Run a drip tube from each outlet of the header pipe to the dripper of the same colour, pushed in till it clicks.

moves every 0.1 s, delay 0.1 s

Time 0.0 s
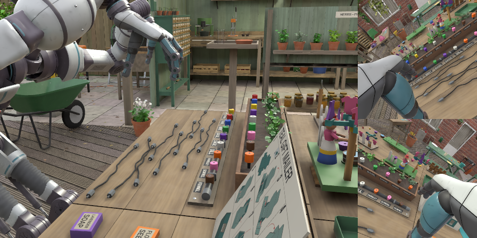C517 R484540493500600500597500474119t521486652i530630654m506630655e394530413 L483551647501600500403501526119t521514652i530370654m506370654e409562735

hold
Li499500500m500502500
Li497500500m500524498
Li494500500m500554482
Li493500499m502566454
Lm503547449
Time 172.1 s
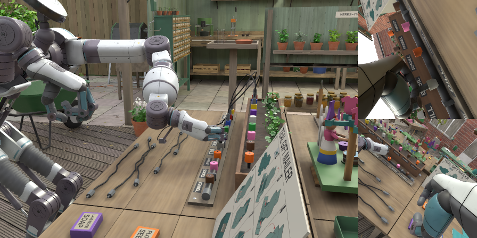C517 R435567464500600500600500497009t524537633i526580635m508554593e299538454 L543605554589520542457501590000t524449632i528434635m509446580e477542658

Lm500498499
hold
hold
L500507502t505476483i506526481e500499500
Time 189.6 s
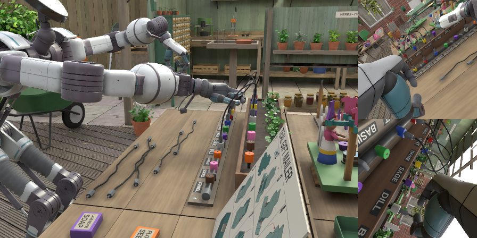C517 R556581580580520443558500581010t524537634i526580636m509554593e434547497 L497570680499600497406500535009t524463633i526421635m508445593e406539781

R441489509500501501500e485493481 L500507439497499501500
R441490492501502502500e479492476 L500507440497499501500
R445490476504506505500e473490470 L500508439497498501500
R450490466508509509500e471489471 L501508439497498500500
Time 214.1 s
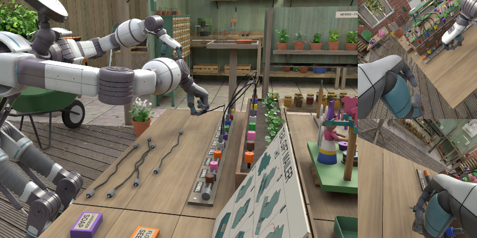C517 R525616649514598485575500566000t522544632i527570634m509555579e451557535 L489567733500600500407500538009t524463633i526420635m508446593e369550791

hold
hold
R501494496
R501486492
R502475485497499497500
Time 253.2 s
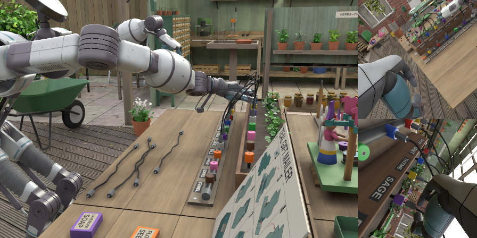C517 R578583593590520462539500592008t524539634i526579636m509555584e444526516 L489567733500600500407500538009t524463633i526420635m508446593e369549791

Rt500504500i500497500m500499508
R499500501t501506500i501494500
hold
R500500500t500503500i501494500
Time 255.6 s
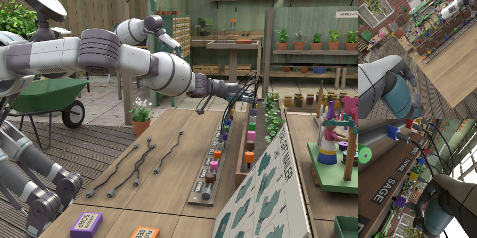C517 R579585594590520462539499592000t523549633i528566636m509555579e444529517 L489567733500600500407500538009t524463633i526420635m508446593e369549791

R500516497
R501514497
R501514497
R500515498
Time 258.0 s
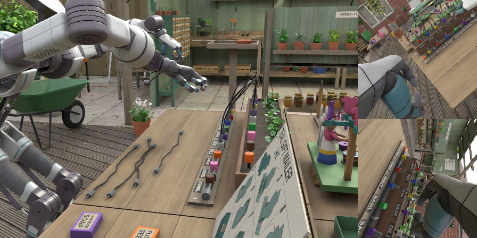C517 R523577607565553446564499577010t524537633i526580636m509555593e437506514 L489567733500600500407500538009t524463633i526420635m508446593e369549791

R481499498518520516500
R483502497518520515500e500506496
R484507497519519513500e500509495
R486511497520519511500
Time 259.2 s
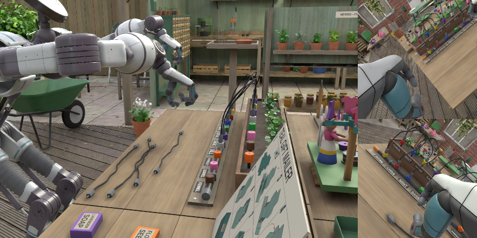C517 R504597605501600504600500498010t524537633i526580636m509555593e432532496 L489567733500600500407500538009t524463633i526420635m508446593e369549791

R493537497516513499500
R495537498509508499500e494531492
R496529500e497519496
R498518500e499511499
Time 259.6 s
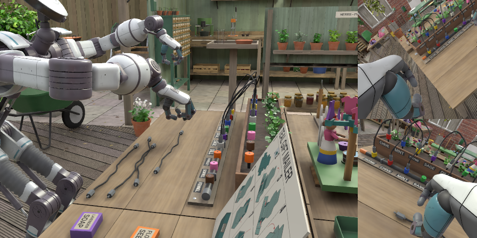C517 R501611604503598520599500485010t524537633i526580636m509555593e429545491 L490567733500600500407500538009t524463633i526420635m508446593e369549791

R499509500e500505500
R500503500500500500500e500501500
hold
R500500500
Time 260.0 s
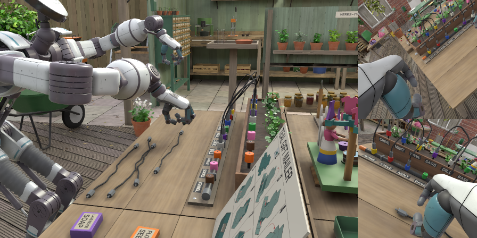C517 R501613604503598520599500485010t524537633i526580636m509555593e429547491 L489567733500600500407500538009t524463633i526420635m508446593e369549791

hold
hold
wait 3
R501505505501501500500
R502511511501502500500
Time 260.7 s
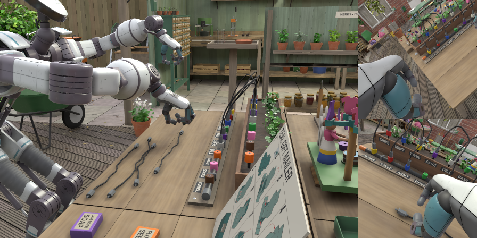C517 R501613604503598520599500485010t524537633i526580636m509555593e428547491 L489567733500600500407500538009t524463633i526420635m508446593e369549791

R503518516501503500500
R504522518501504499500e514514519
R503524516501504499500e512514517
R502522510
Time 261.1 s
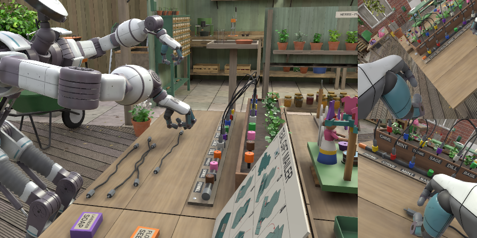C517 R502622611504598521598500480010t524537633i526580636m509555593e433552496 L489567733500600500407500538009t524463633i526420635m508446593e369549791

R501515505500501500500
R500510501
hold
hold
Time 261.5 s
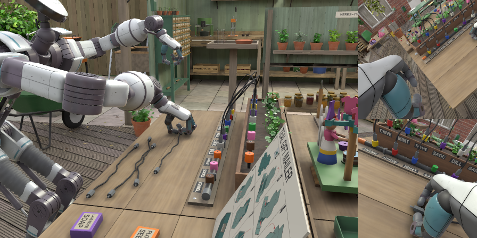C517 R503627613505598521598500479010t524537633i526579635m509555593e434556499 L489567733500600500407500538009t524463633i526420635m508446593e369549791

R500501500i500498500
Rt500503500i500495500
hold
Rt500503500i501495500
Rt500503500i501495500
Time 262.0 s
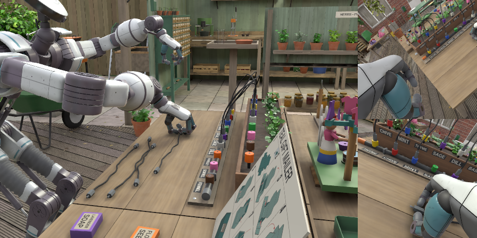C517 R503627613505598521598500479006t524539633i526575635m509555593e434556499 L489567733500600500407500538009t524463633i526420635m508446593e369549791

Ri501495500
Rt500503499i500496498m500500499
Rt501513493i502487492m500500497
Rt501510495i502490494m500499496
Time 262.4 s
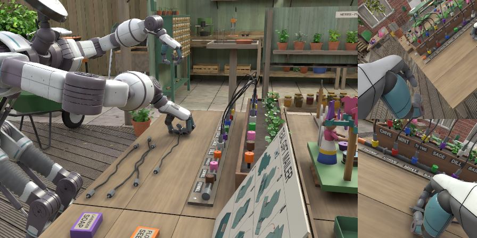C517 R503627613505598521598500479002t524541633i527572636m509555593e434556499 L489567733500600500407500538009t524463633i526420635m508446593e369549791

R500498500t501508497i501492497m500500496
R500494500t501507498i501493497m500500497
R500490500t501505499i501496499
R501485500i501495497
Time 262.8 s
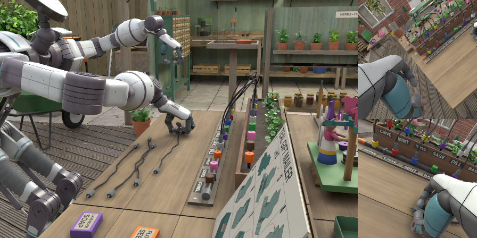C517 R503626613505598521598500479000t524542632i527570635m509555588e434556499 L489567733500600500407500538009t524463633i526420635m508446593e369549791

R500484500t501507498i501493497m500500498e500489498
R500485500i501492496e501488500
R500488500t501508497m500500497
R500492500t501509496i502491495
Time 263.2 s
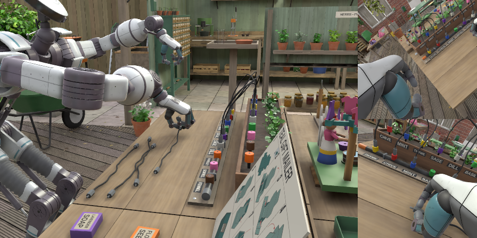C517 R503619613505598521598500479000t524543633i527570635m509555586e435551499 L489567733500600500407500538009t524463633i526420635m508446593e369549791

R500497500
Rt501510496i502490495m500500498
hold
Rt501511495i502488494m500501498
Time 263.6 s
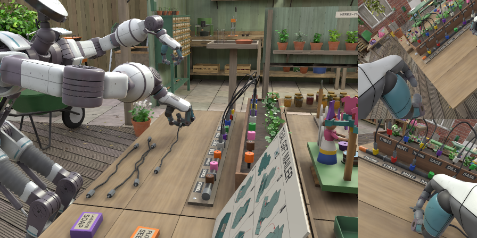C517 R503618613505598521598500479000t524543633i527570636m509555584e435551499 L489567733500600500407500538009t524463633i526420635m508446593e369549791

R500499500
R500494500499499500500
R500487500496498501500t502512494i503487492m500500498
R502477501490494502500e508473509
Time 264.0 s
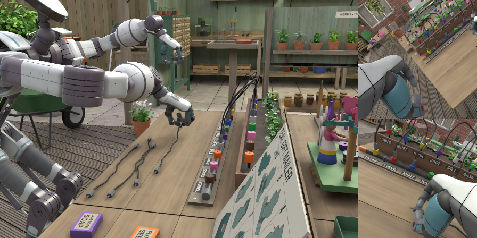C517 R503617613504598521598500479000t524543633i527570636m509556582e435550499 L489567733500600500407500538009t524463633i526420635m508446593e369549791

R505469502485491503500t502514494i502486492e512462517
R508467502481489503500m500500499e514459523
R511471500479488502500t501515493i501485491e514461527
R515477499479488501500m500500501e513466528
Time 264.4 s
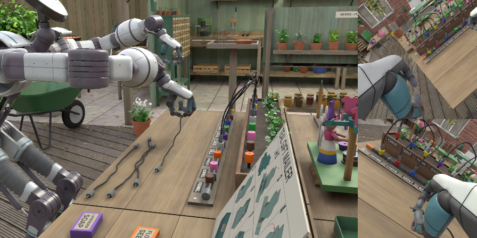C517 R505606613501600501600500491000t524543633i527570636m509555580e439537505 L489567733500600500407500538009t524463633i526420635m508446593e369549791

R518480499479488501500t502515492i502484490e511468527
R519485498478488500500t503516491e510472527
R520488498478487498500t504517491i499484490e509476527
R521492497479487497500i504483489e508481526
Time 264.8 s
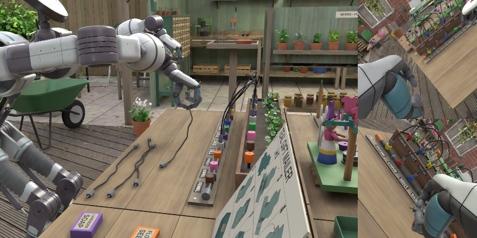C517 R512597611503595470600500509000t523543633i527570636m509555581e443523517 L489567733500600500407500538009t524463633i526420635m508446593e369550790

R521495496479488496500t504518490m500500501e507483525
R520499496479488495500t504519490e506484524
R521500496479487494500i504482488
R521501496480487493500t504520489
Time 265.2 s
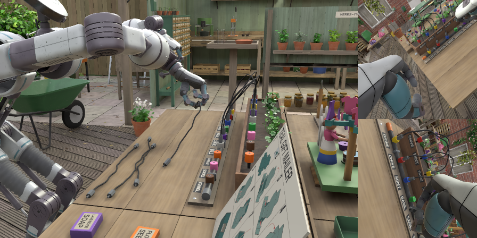C517 R522594608518579441596500530000t524543633i527570636m509555581e447514531 L489567733500600500407500538009t524463633i526420635m508446593e369549791

R521503495480487492500
R522503494481487491500i504481487
R523505494481487490500t504521488i504480486e505513505
R524508493481487489500e506530496 Le500500500
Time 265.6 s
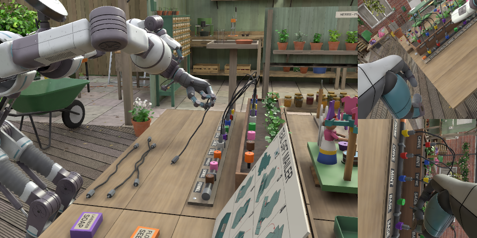C517 R533594606539556427588500547000t524543633i528570636m509555582e449515536 L489567733500600500407500538009t524463633i526420635m508446593e369549791

R525512491482488489500t505522488i504479486e505537491
R526515489484488489500e503541487
R525518489486489489500t504523487i504478485e501544485
R521521490490492492500e500544487
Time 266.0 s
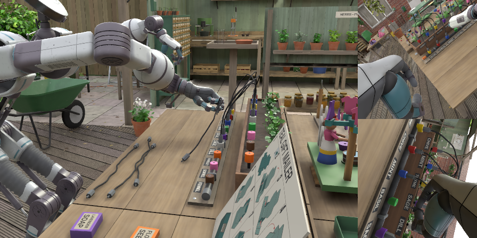C517 R545598602559529425579500562000t524543633i527570636m509556582e450532532 L490567733500600500407500538009t524463633i526420635m508446593e369549791

R516522492495496496500t505524486i505478484m500500499e499538490
R510518495e499524495
R505512497500499499500t505525485i505477483e500513499
R502505499t505524486i505478484m500500499
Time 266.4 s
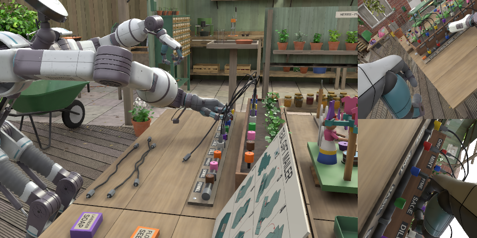C517 R551605599564521426576500565000t524543633i527570636m509556581e450543530 L490567733500600500407500538009t524463633i526420635m508446593e369549791

Rt505520489i504481487m500501497
Rt504516491i503484490
Rt504514493i503487492
hold
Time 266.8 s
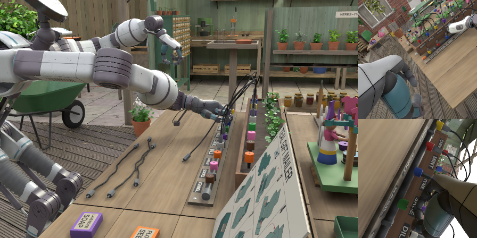C517 R551606599565520426575499566000t524543633i529570636m509556578e450543529 L489567733500600500407500538009t524463633i526420635m508446593e369549791

hold
Ri498486491
hold
hold
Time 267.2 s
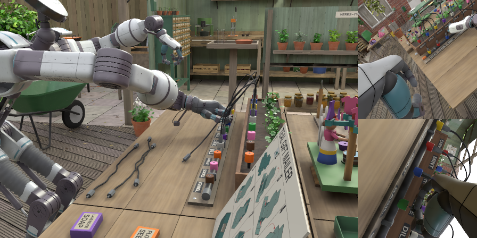C517 R551606599565521426575499566000t525543633i531570636m509556578e450543529 L489567733500600500407500538009t524463633i526420635m508446593e369549791

Ri503487492m500499501
hold
hold
hold
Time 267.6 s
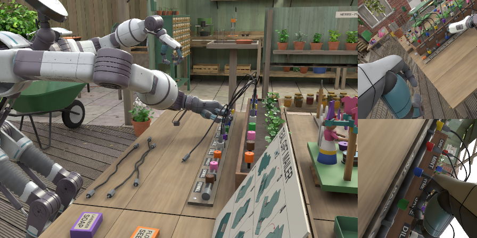C517 R551606599565521426575499566000t525543634i529570636m509556579e450543529 L489567733500600500407500538009t524463633i526420635m508446593e369549791

hold
hold
hold
R500502500
R500505501
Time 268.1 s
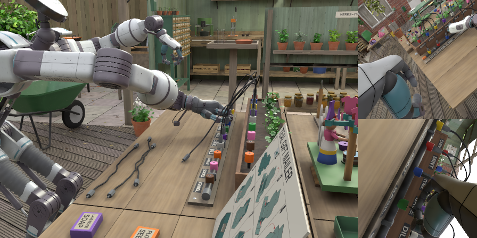C517 R551606599565521426575499566000t525543634i529570636m509556579e450543529 L489567733500600500407500538009t524463633i526420635m508446593e369549791

R499505501
R499503501
R497502501t503516492i501485491
R495503502t504519490i502483489
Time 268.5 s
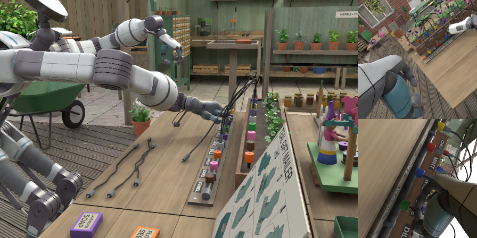C517 R551607600565520426575499566000t525543634i529570636m509556579e450544530 L489567733500600500407500538009t524463633i526420635m508446593e369549791

R494503502t504522488i501480486
R493503502t505523486i502476483
Rt506526483i505475481
R499502501t506528481i506473479
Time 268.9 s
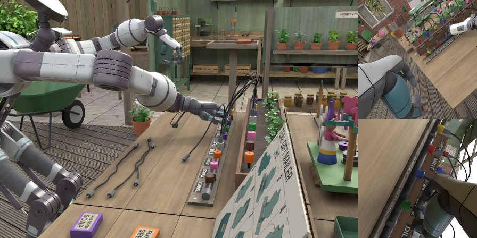C517 R549608600565520427575499566000t525544634i527570637m509556579e450545529 L490567733500600500407500538009t524463633i526420635m508446593e369549791

R501503500i507473479
R502504500
R502504500
R501505500
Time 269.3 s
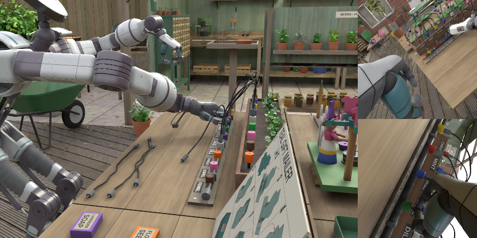C517 R550609600565520426575499566000t525544634i527570636m509556579e450545530 L489567733500600500407500538009t524463633i526420635m508446593e369549791

R501506500
R501506500
hold
hold
R500504500t503515492i503485491
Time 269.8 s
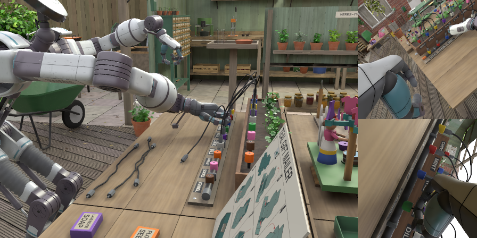C517 R550609600565520426575499566000t524544634i527570637m509556579e450546530 L489567733500600500407500538009t524463633i526420635m508446593e369549791

R500503499t500499500i500499500
R500501499i500501500
R499499499e500495500
R500492498t500499500i500501500
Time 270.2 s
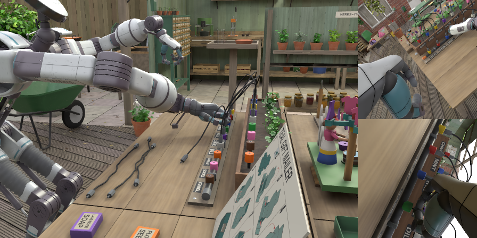C517 R550609600565521427575499566001t524543634i527571637m509556579e450545529 L489567733500600500407500537009t524463633i526420635m508446593e369549791

R501485498i500501500
R502484497t500495499i499505499m500500501
R503488496t500494500i499507499m500499506
R503494497t500497500i499505499m500500507
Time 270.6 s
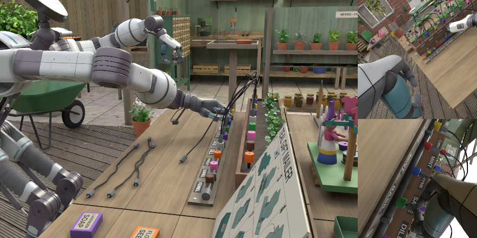C517 R550604599565521426575499566005t524540633i526575636m509555579e450543528 L489567733500600500407500538009t524463633i526420635m508446593e369549791

Rm500500507
R500500500499500500500t500502500m499500507
Rt500504500i500498500m499499507
Rt500506500i501495500
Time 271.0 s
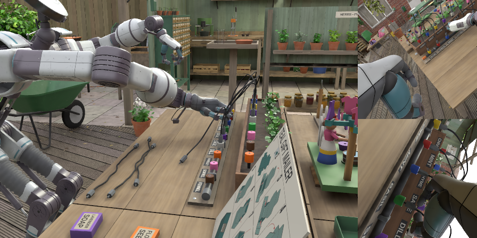C517 R551603598565520426575500566008t524539633i526578636m508555589e450542528 L489567733500600500407500538009t524463633i526420635m508446593e369549791

Ri501495500
Ri501494500
Rt500503500i500495500
Ri500494500
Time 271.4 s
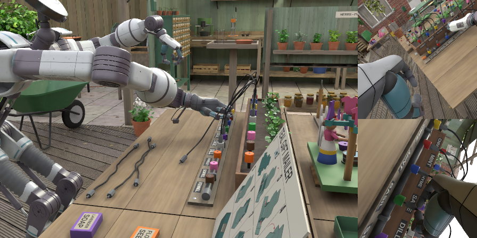C517 R551603598565520426575500566000t524544634i527572636m508554593e450542528 L489567733500600500407500538009t524463633i526420635m508446593e369549791

Rt500504500i500494500
Rt500504499i501494499
Rt500505499i501494498
Rt500501499i500498499
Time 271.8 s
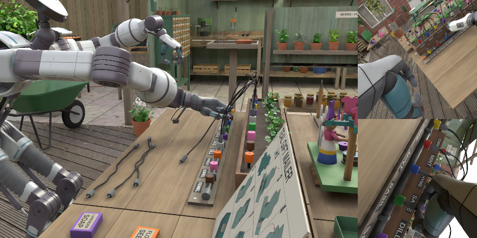C517 R551603598565520426575500566000t524546634i527567637m508554593e450542528 L489567733500600500407500538009t524463633i526420635m508446593e369549791

R500500500t502511494i502489493m500500498
Rt503518489i504482488m501499496
Rt502515492i503486491
R501503500m500500496
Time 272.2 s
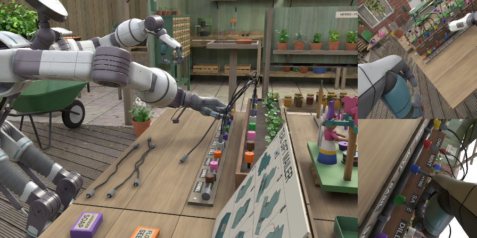C517 R551603598565520426575500566000t525548633i528564634m509553590e450542528 L489567733500600500407500538009t524463633i526420635m508446593e369549791

R501507499m500500496e501501502
R500510499t502515492i503486492m500500496
R500513499t502518490i503484490m500500496
R501516498t503520488i504481487m500500496
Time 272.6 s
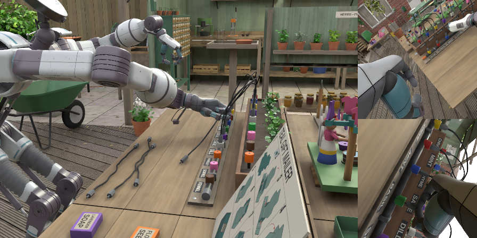C517 R551604598565520426575499566000t525549633i528564635m509553584e450542528 L489567733500600500407500538009t524463633i526420635m508446593e369549791

R502518498t504523486i505479485m500500496
R501519498t504525484i505476483m500501497
R500516498t505527481i506474480m500501498
Rm500502498
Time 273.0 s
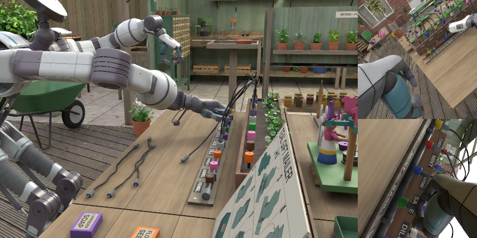C517 R551605598565520426575499566000t525550633i528564634m509554580e450544529 L489567733500600500407500538009t524463633i526420635m508446593e369549791

hold
hold
hold
hold
